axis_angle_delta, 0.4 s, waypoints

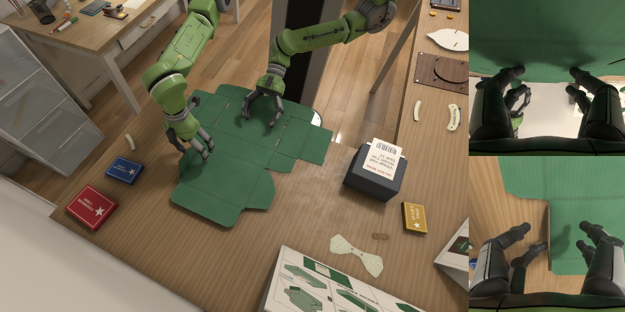R 656 -111 860, -1 0 -100, -1 100 0, 77, tips 18 -33 147, 18 60 147, -18 61 147, -18 -5 145. L 452 26 830, 82 -1 -57, 0 100 -1, 70, tips 18 43 147, 18 -43 146, -18 -42 147, -18 42 147. Base. Camera 946 219 1463, -45 -27 -85, -44 90 -6

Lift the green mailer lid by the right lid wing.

right position: 0.1 0.1 -0.1; rotation: 0.78 -0.47 0.42 0.3; gripper: 7.7; thumb: 0.0 0.0 0.0; index: 0.0 0.0 0.0; middle: 0.0 0.0 0.0; ring: 0.0 -0.1 0.0
left position: -0.1 0.1 -1.0; rotation: 0.74 0.67 0.09 0.8; gripper: 7.0; thumb: 0.2 -0.3 0.0; index: 0.0 -0.2 0.1; middle: 0.0 0.0 0.0; ring: 0.0 0.0 0.0
base: 0.0 0.0 0.0
